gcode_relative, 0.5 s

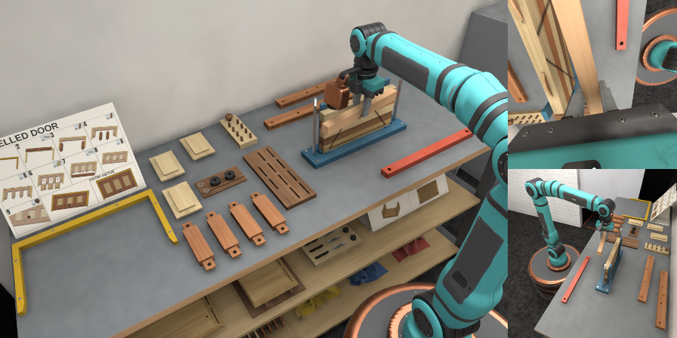R 566 -9 215, 0 1 -100, -97 -25 0, 26. Base. Camera -309 616 915, 72 -22 -66, -35 -93 -8

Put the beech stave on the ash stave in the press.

G91 G1 X60.2 Y-38.3 Z2.8 A0.0 B0.0 C-4.6 S0.0
